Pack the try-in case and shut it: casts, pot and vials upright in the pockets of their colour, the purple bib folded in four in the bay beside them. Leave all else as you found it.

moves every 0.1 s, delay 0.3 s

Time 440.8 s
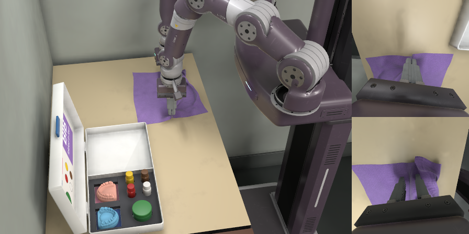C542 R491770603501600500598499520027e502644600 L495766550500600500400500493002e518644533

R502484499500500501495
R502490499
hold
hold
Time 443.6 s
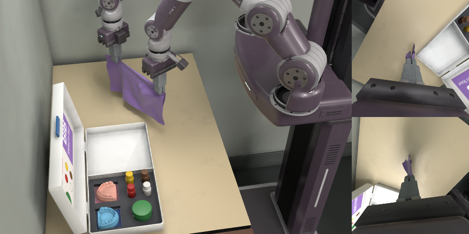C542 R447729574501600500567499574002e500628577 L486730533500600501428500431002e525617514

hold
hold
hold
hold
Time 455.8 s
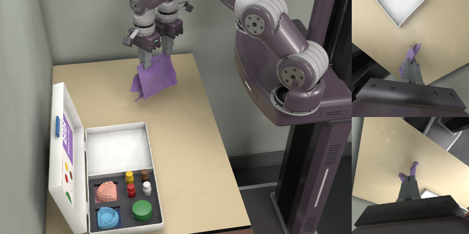C542 R491724578500600500579500438002e527607580 L474724558499600501421499562002e523628525

R490499461499481500500 L506499455499481500500
R490499461499481500500 L506499456499482500500
R490499460499481500500 L505499456499482500500
R490500460500482500500 L506500457500481500500
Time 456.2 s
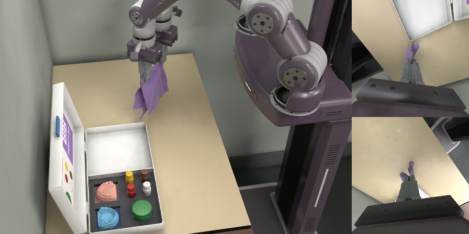C542 R486723563501600500593500462002e525608572 L475723539500600501407499538002e524621515

R489500460500482500500 L506500457500481500500
R489499459499481501500 L506499458499481500500
R490499459499481501500 L506499460499482500500
R491499463499483500500 L505499465499484500500
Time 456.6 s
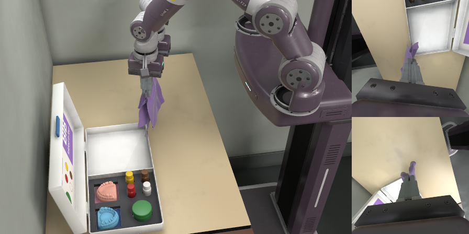C542 R482723546501600501599499489002e522611564 L478723520499600501401499511003e525616505

R492500469499486500500 L505500471499486500500
R495500481499492500500 L503500483499492500500
hold
hold
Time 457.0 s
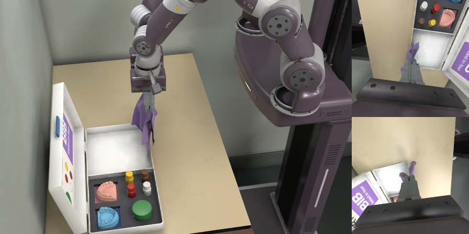C542 R477722530501600501599499515002e519616555 L480723503499600500401499485003e526613496

R501499501500499501500 L501499502500500500500
L501499501
hold
hold
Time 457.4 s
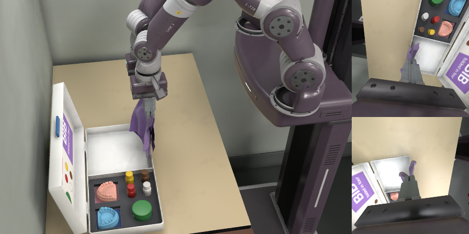C542 R476723525501600500598499522002e518617553 L481724499499600499403499478003e527613494

hold
R501499501
hold
hold
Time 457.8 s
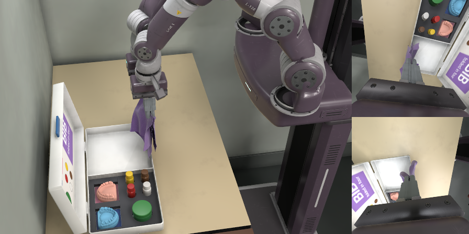C542 R476723525500600500597500523002e518617552 L481723499499600500403499478003e527613494

hold
hold
hold
hold
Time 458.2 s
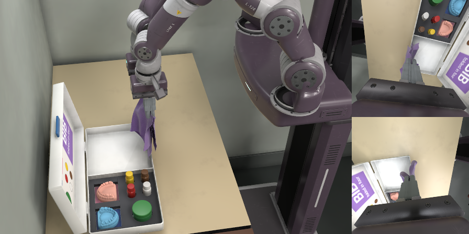C542 R476723525500600500597500523002e518617553 L481723499499600500403499478003e527613494

hold
R492503498 L491503498
R483509496 L482509496
R481518496500500501500 L481518496500500501500
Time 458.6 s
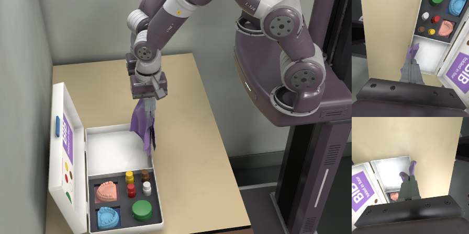C542 R476723525500600500597500523002e518617553 L481723499499600500403499478003e527613494

R484526498499500503500 L485526497499500503500
R483532498499500504500 L483532497499500504500
R478536497499500505500 L477535496499500505500
R470538495499500505500 L470537494499499506500
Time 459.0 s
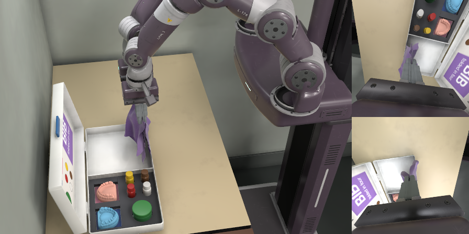C542 R469728523500600500597500523002e513622551 L474729497499600500402499478003e521618494

R465539494499500506500 L465538494499499506500
R464538494499500506500 L463538494499500506500
R465537494499500506500 L464537494499500506500
R468533495498500506500 L468533494499500506500
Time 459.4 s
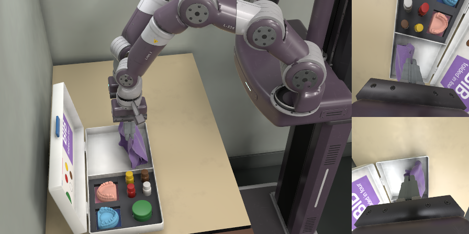C542 R458744521495600499597505523002e505635547 L463745495493600498403493477003e512631493

R471529495498500506500 L471529495499500506500
R476524496499500505500 L475524496500500505500
R481518497500500504500 L480518496500500504500
R489509498 L489509498
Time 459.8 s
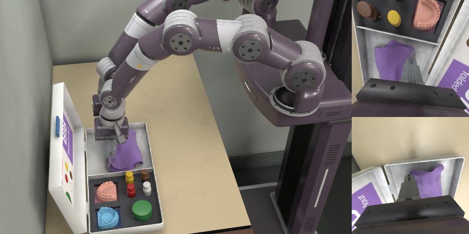C542 R443760519488599497597512523002e497654545 L448761493487599497403486478003e503649492

R496504500
L500502500
hold
hold
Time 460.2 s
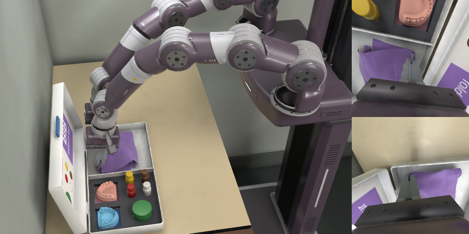C542 R437766517484599497596516523003e494666545 L441767491483598497404483478003e500660491

hold
hold
R500502501500500501527 L501501500500500500527
hold
R500500500
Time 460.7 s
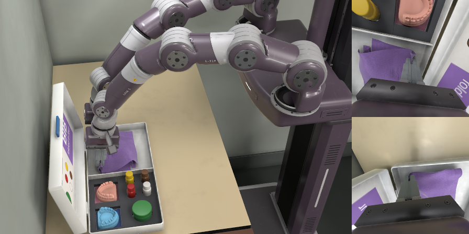C542 R437766517484599497596516523003e494666545 L441767491483598497404482478003e500661491

R501496500 L501495501
R503489500 L502482501
R505482501 L503469500
R505474501 L509459497
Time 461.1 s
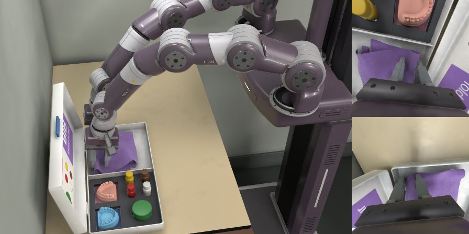C542 R436767517483599497596517523030e494666545 L441768491483598497404483478030e500661491

R505468500 L519457494
R506465497 L532465490
R507465493499501502500 L543475486
R506466489499501505500 L548482483
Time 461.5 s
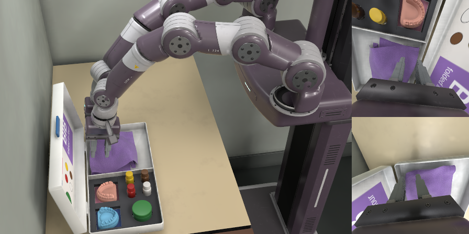C542 R437758517483598497596517523030e495659545 L443754490482598497404482478030e503651491

R505467485498501508500 L549484483
R504469483498501509500 L549485483
R504469481498501509500 L550485484
R504470481498501509500 L550486484
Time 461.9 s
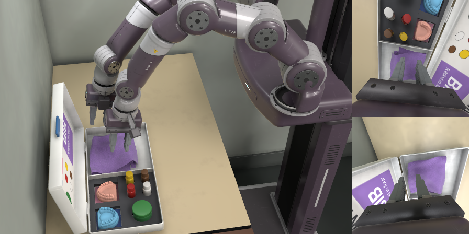C542 R440744514478597496595523522030e499646545 L461744485482598497404482478030e512632488

R504470481498501509500e509492497 L550486483e523475489
R505470481498501509500 L549486483e523476489
R505469481498501509500 L549485484
R505470482498501508500 L549485484
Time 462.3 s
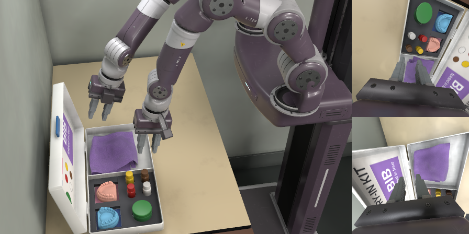C542 R441731505464593493591536519030e506637542 L482737478482598497404482478030e523620483

R504473484498501508500e510484494 L548486485
R503479488498501506500 L541488487
R503485491499501504500 L531491490500500500500
R501491495499500503500 L517495494
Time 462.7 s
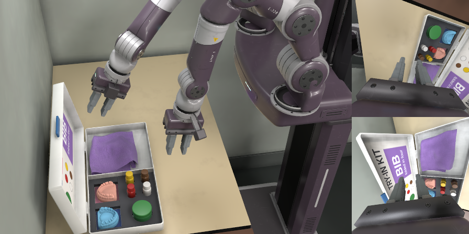C542 R442718497453588491586548516030e514631541 L502731471482598496404482478030e535610479

L507499498
hold
hold
hold
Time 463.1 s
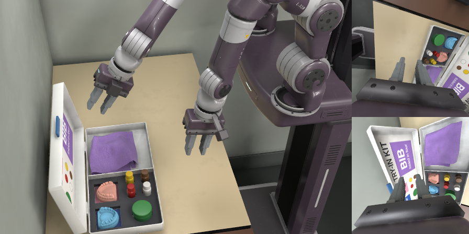C542 R443713493447584490583554515030e517627539 L513728467482598496404481478030e548607478

hold
hold
hold
R501499502
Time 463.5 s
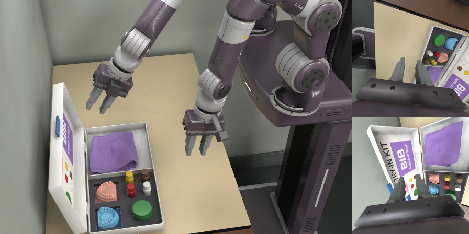C542 R443713494447584490583554515030e517627539 L513728467482598496404482478030e548607478

L500499502
R501499502
hold
hold
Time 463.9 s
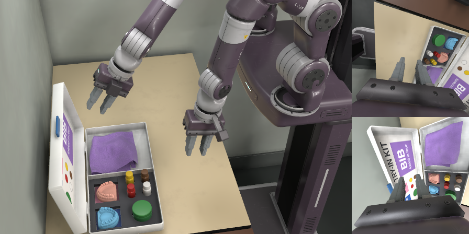C542 R443713494447584490583553515030e517627540 L513728467482598496404482478030e548607478

hold
R489499499500500500540 L501499501500500500540
R476499497500500500540 L501499501500500500540
R468499496500500500540 L500500501500500500540
R467499495500500500524 L500500501500500500531
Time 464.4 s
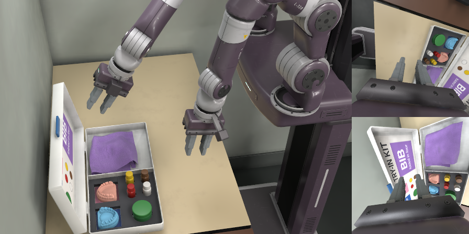C542 R443713494447585490583553515030e517627540 L513728467482598496404482478030e548607478

R469504496
R471510496
R476518497
R483524498
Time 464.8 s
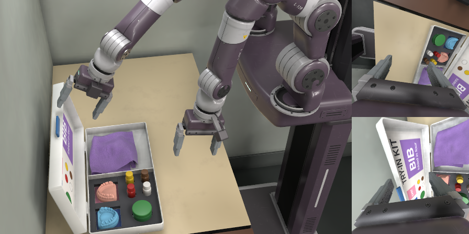C542 R429713491448585490584553515094e509635538 L512728467482598496404482478094e548607478

R496520500500500500500
R511513503500500499500
R523504505500500498500
R532501506
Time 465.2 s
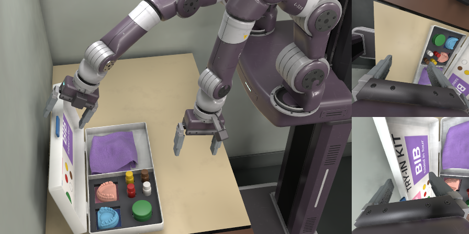C542 R420722490449585491584552515094e502649535 L512728467482598496404482478094e548607478

R540503507501500497500
R544503508
R545504509
R546509509
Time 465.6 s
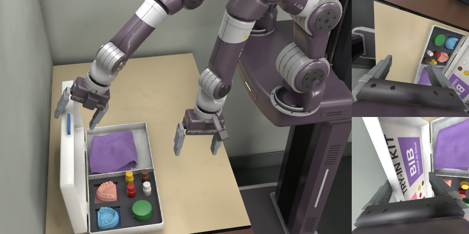C542 R430723491449586491584552515094e506643536 L513728468482598497404482478094e548607478

R544515509
R540522508
R532528506
R525534505
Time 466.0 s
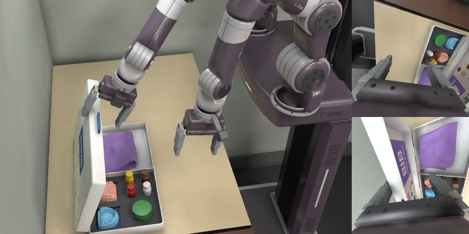C542 R448724495449586491584552515094e515632538 L513728467482598497404482478094e548607478

R519541504
R516546505
R513533503
R515528504
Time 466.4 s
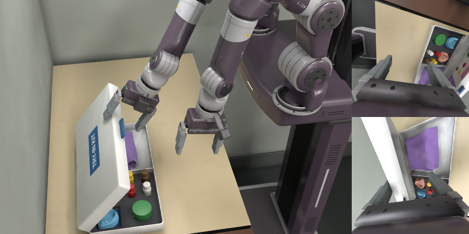C542 R461732497447585491583553515094e523632538 L514728468482598496404482478094e548607478

R514526504
R512524503
R512517502
R516509503500500499500
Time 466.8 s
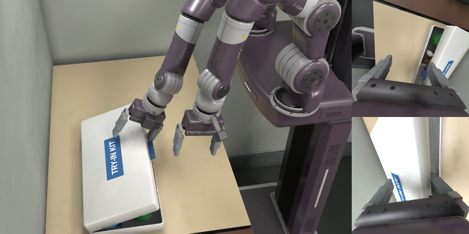C542 R466748498451587492585550515094e523642536 L512728467482598497404482478094e548607478

R525502505500500495500
R533499507501499491500
R533500506502500489500
R529505506502500489500
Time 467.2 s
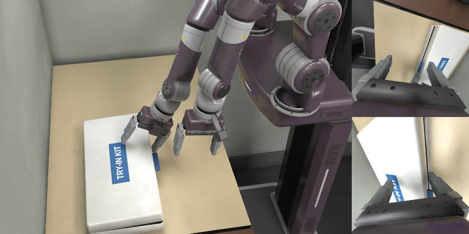C542 R472754499452587492586549516094e525648536 L512728467482598497404482478094e548607478

R518509504501500493500
R507511502
R502511502
R501512502
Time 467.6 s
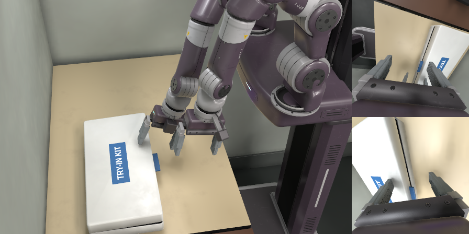C542 R485755502465593494592536517094e527642534 L513728467482598497404482478094e548607478

R501514502
R501515502501499497500
hold
hold
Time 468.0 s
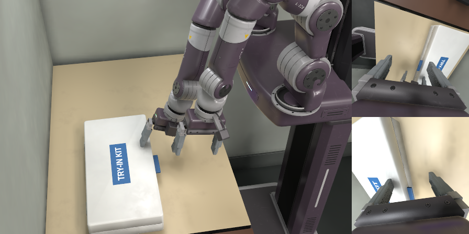C542 R485758502464593494591537516094e527645534 L513728468482598496404482478094e548607478

R501513502
hold
hold
hold
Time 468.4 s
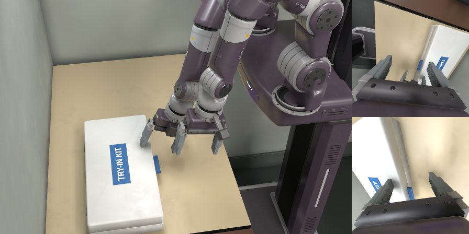C542 R485758502462592494591539516094e528646534 L513728468482598496404482478094e548607478

hold
L497501498
L496501497
L496501498
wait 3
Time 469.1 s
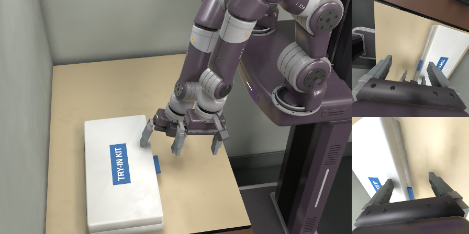C542 R485758502461592494591539516094e528646534 L513728467482598496404482478094e547607478

R501499502
R502485503501499493500
R506470508501499492500
R512462515501500490500
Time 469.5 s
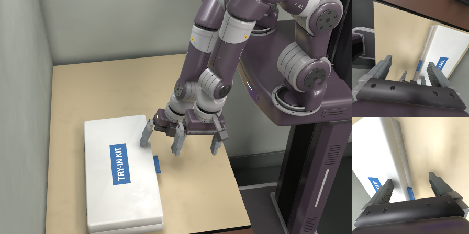C542 R485758502462592494591539516094e528646534 L512728467482598496404482478094e547607478

R518463522502500487500
R521468526503500484500
R522471527503500483500
R522473526503499483500
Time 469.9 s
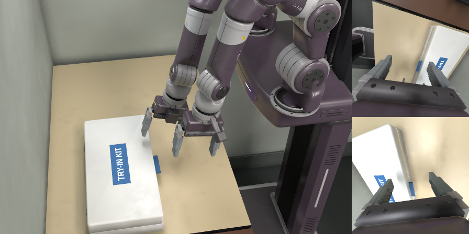C542 R488746505473596495595527517094e526633535 L512728467482598497404482478094e547607478

R520476523503499485500
R517480518502500488500
R510488511501500493500
hold
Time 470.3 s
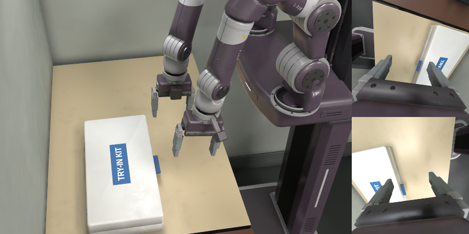C542 R497734516496600499598504519094e524617542 L512728467482598497404482478094e547607478

hold
R501499500500500499500
hold
hold
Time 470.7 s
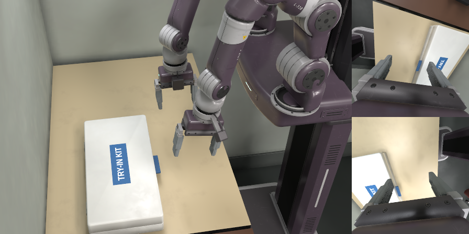C542 R500730520505600500598495519094e524614546 L512728467482598497404482478094e547607478

hold
hold
hold
hold
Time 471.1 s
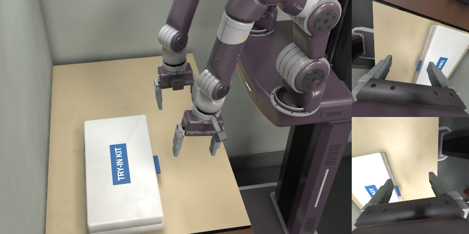C542 R500730520506600500598494519094e524614546 L512728467482598497404482478094e547607478

hold
hold
hold
hold
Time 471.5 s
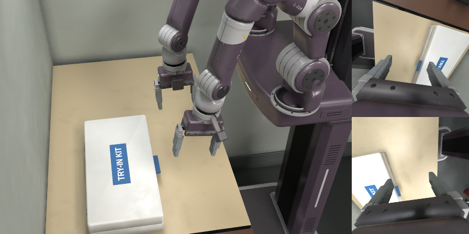C542 R500730520506600500598494519094e524614546 L512728467482598497404482478094e547607478

hold
hold
hold
hold
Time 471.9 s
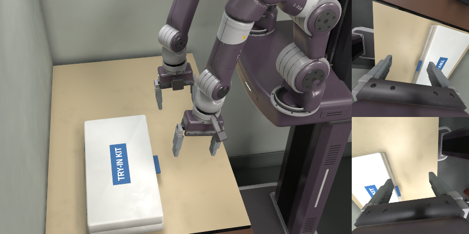C542 R500730520506600500598494519094e524614546 L512728467482598497404482478094e547607478

done
